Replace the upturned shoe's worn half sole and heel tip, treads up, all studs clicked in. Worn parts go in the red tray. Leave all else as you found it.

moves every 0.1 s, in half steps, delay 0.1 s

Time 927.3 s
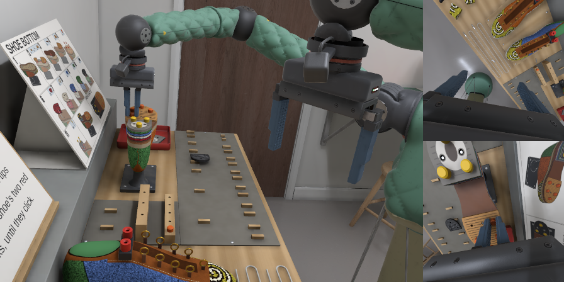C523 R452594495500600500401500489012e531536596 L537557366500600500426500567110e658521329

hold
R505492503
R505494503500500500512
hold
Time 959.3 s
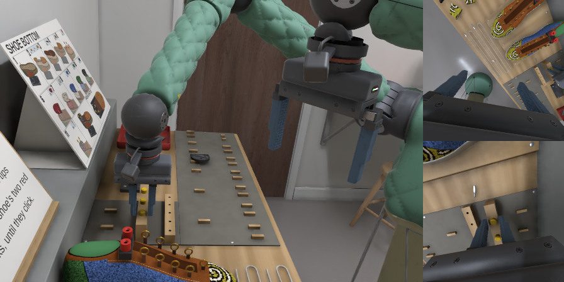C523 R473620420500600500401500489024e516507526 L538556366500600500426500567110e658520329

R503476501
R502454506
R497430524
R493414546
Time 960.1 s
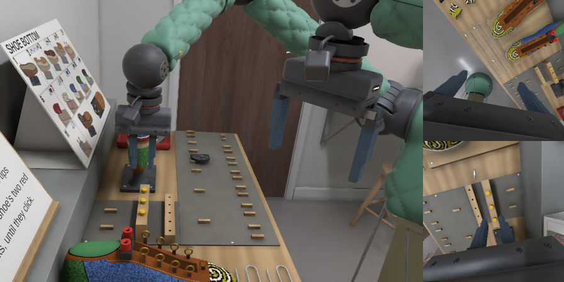C523 R469596437499600499401499489028e523503548 L538556366500600500426500567110e658520329

R482434591502500499540
R483440593502500499521
R483450600
R482462598
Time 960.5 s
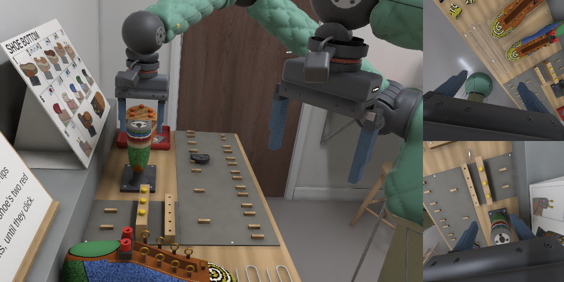C523 R465584456500600499401500489071e528506565 L538556366500600500426500567110e658521329

R486488582
R490514555
R494530529
R499532509
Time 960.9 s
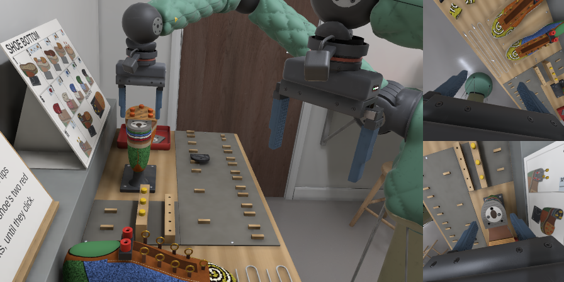C523 R462586468500600500401500489071e529512576 L538556366500600500426500567110e658521329

R503520501
hold
hold
hold
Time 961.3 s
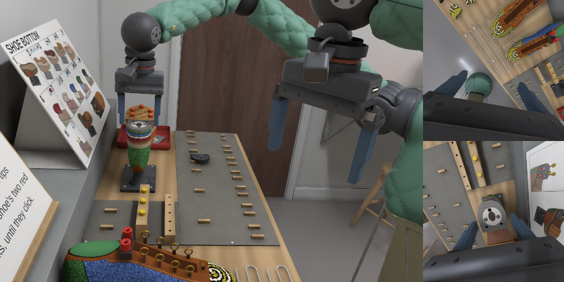C523 R462589469500600500401500489071e529513576 L538556366500600500426500567110e658521329

R504498501
hold
R504500499
hold
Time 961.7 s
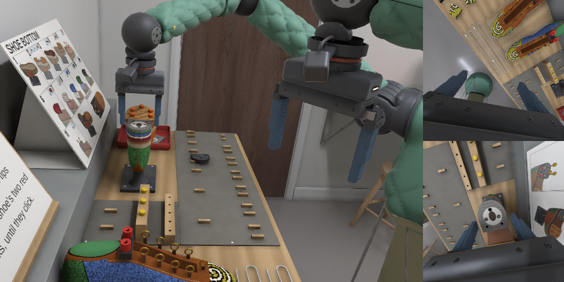C523 R462589469500600500401500489071e529513576 L538556366500600500426500567110e658521329

R504496501
hold
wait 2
R503494501500500500460
R503494501500500500460
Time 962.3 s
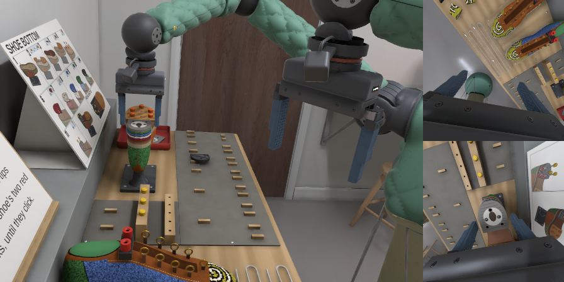C523 R462589469500600500401500489067e529513576 L538556366500600500426500567110e658521329

R504494501500500500460
R504496501500500500490
R504494501500500500490
R504482501500500500490
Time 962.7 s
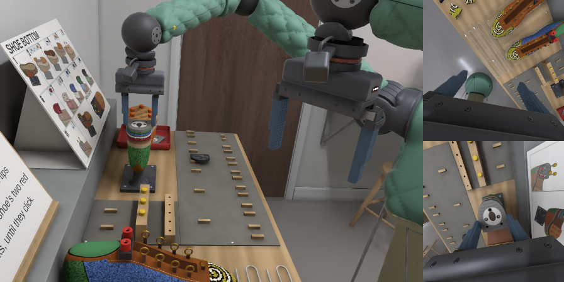C523 R462589469500600500401500489056e529513576 L538556366500600500426500567110e658521329

R503466503500500500490
R501454516500496500500
R499452538500492500500
R494458567500482500500
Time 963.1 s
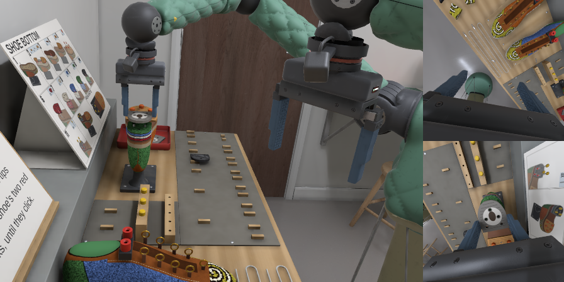C523 R462582472500600500401500486057e531512579 L538556366500600500426500568110e658521329

R489466592500472500500
R487478605500466500500
R488488609501464502500
R489498604503462501500e515554554
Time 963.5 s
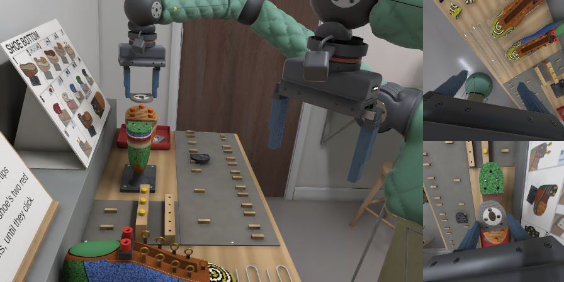C523 R459577492500600499407499464057e535526595 L538556366500600500426500568110e658521329

R489506600502460499500e530510541
R491512597502460499500e532500536
R491516599503462501500e529516539
R491526593503462501500e520530536
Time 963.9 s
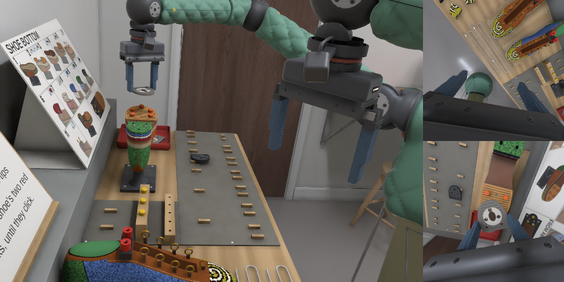C523 R456580512500600499420500440058e543529606 L538556365500600500426500567110e658521328

R489534593502460499500e520524531
R491544585500462500500
R492552582500462500500
R492560576502462499500
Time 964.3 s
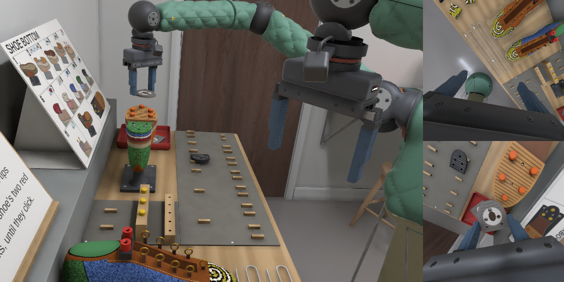C523 R453590531500600499440499420058e550531614 L537556366500600500426500567110e658521328

R494570569503462501500
R496588560501462502500
R496592547500468500500
R498594534500478500500
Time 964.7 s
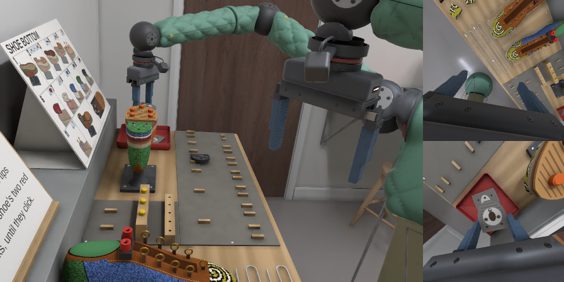C523 R451608543500600500463500407058e553533617 L538556366500600500426500567110e658521328

R500588521500488500500
R503572510
R503550503
R503524501
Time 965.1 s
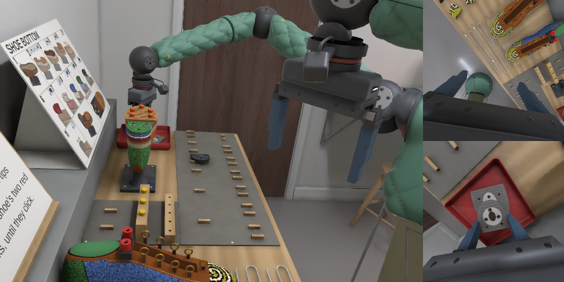C523 R451624546500600500468500405058e552536617 L537557366500600500426500567110e658521328

hold
hold
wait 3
R502496499
R502494499
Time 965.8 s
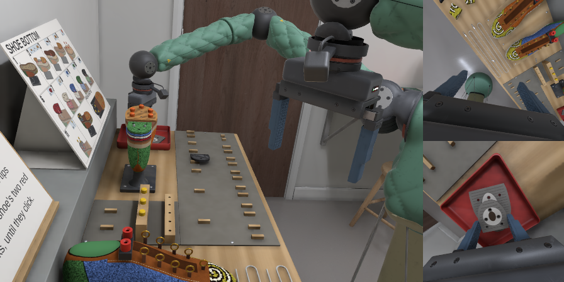C523 R451625546500600500468500405058e551536617 L538556366500600500426500567110e658521328

R502494499
hold
hold
R501510502
R500524500
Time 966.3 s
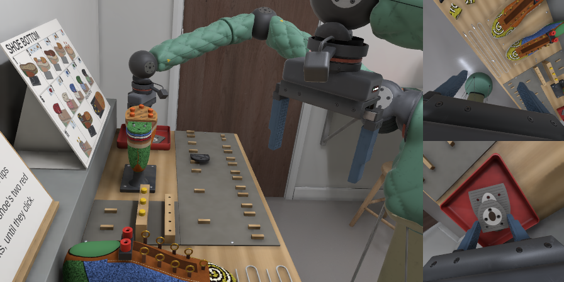C523 R450626546500600500468500405058e551536617 L538556366500600500426500567110e658521328

R500528500502502499500
R502522499503502501510
R503510501
R503500501
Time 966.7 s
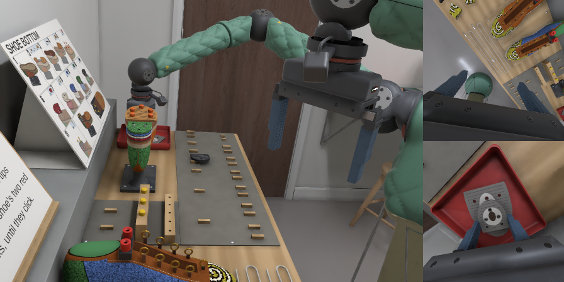C523 R450631546500600501467501406068e550538616 L537557366500600500426500567110e658521328

hold
R504494499
R502478499
R504460501
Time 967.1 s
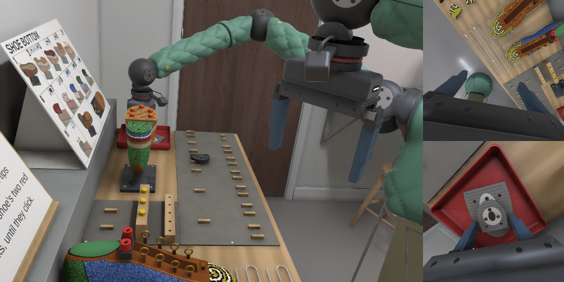C523 R450630546500600501467501406068e550537616 L538556366500600500426500567110e658521328

R512454498500502500500
R524460495497504499500
R539468492497516499500
R555472489497528497500
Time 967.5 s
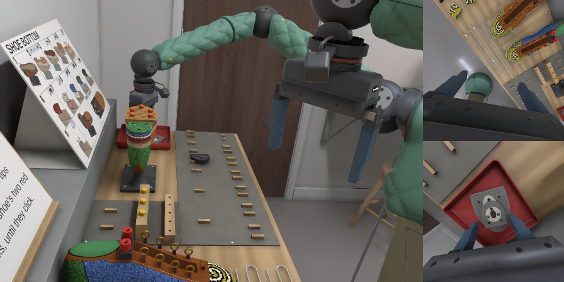C523 R454622545501600500463500407068e554533618 L538556366500600500426500567110e658521328

R564478484495534497500
R566482482494536495503
R563486480494536495500
R560488479494538495500
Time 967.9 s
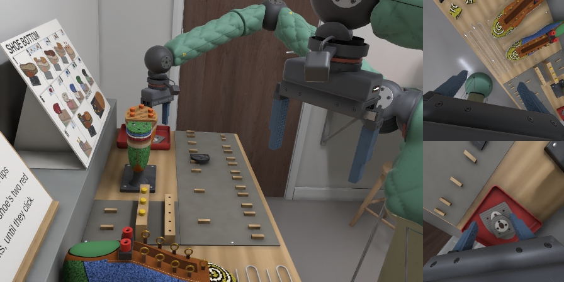C523 R467619542503600496440498420071e561526619 L538556366500600500426500567110e658521328

R557490480494538495500
R557490480494536495500
R556490478494536495500
R555492476494536495500
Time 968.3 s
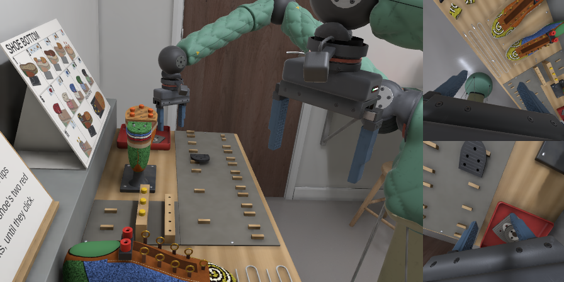C523 R478618537504600492421498439071e567520621 L538556366500600500426500567110e658521328

R555494474494538495500
R556494472494538495500
R554494471495536497500
R554498466493536498500
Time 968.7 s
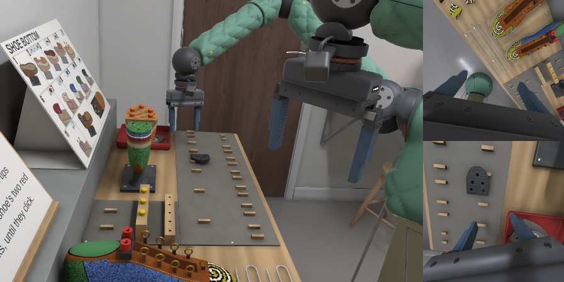C523 R489617532503599487408498462071e572514620 L538556366500600500426500567110e658521329

R555502460492536496500
R553506454494534495500
R542514453497526497500
R529522458497514499500
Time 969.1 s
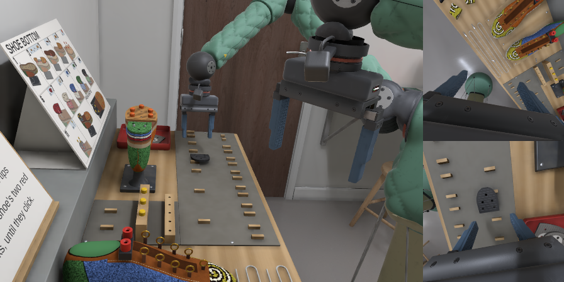C523 R499619523502598483401500485071e573510619 L538556366500600500426500567110e658521329

R515528468
R507528483
R504518492500500500500
hold
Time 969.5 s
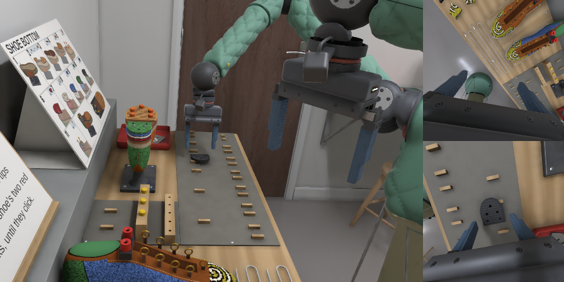C523 R501625518502598482401500487071e569512617 L537557366500600500426500568110e657521329

R504496501
hold
hold
hold
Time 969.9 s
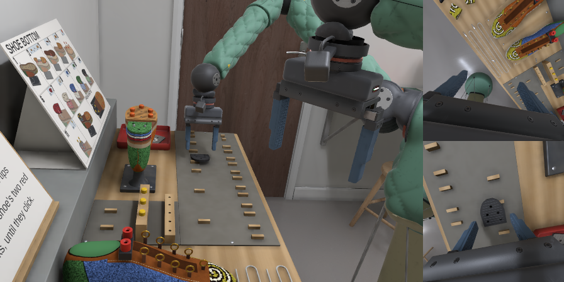C523 R501625518502598482401500487071e569512617 L538556366500600500426500567110e658521329

hold
R503498501
hold
hold
hold
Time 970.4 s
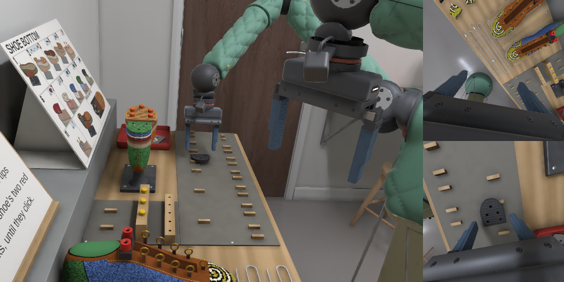C523 R501625518502598482401500487071e569512617 L538556366500600500426500567110e658521329

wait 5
R501510497
R503524495501500502500
R503528495
R503522497
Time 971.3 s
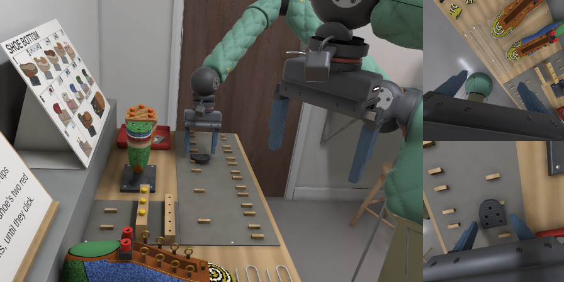C523 R501630517502598482401499487071e566513616 L538556366500600500426500567110e658521329

R504510499
R504500499
hold
hold
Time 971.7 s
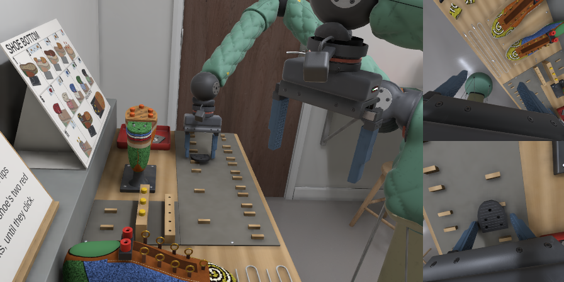C523 R501631517502598482401499487071e565514616 L538556366500600500426500567110e658521329

R502496499500500500497
hold
hold
R503496501500500500497
hold
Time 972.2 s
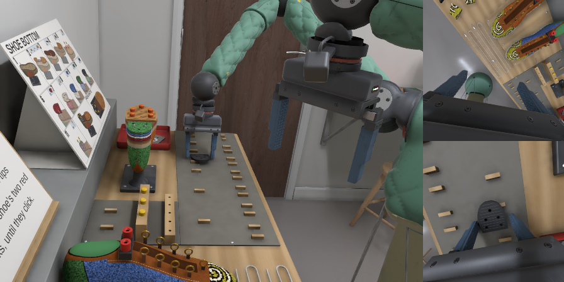C523 R501631517502598482401499487065e565514616 L538556366500600500426500567110e658521329

R503496501500500500497
hold
R504498499501500502497
hold
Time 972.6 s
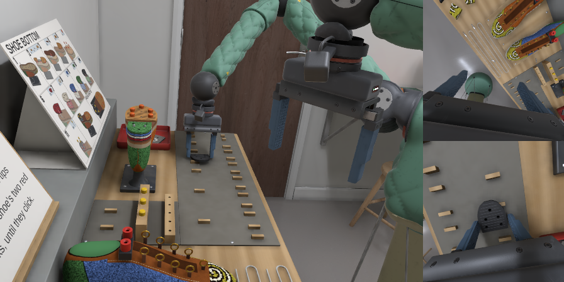C523 R501631517502598482401500487059e565514616 L538556366500600500426500567110e658521329

R503496501500500500497
hold
R503496501500500500497
hold
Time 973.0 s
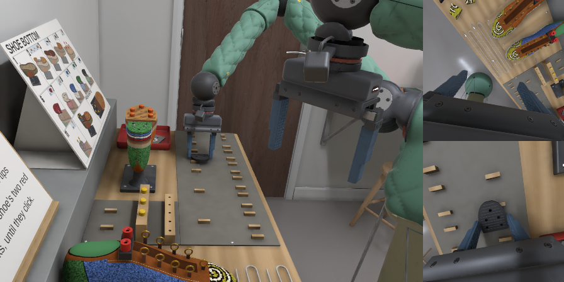C523 R501631517502598483401499487057e565514616 L538556366500600500426500567110e658521329

R504496499500500500497
R502494499
R502480499498500501497
R502462499
R498436494503500501500
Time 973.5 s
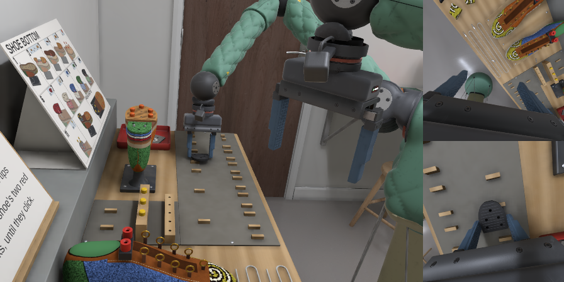C523 R501629517502598482401499487056e567513616 L537557366500600500426500567110e658521329

R491416486504500501500
R479404473504502501500
R469404461506502500497
R462410453508500500500
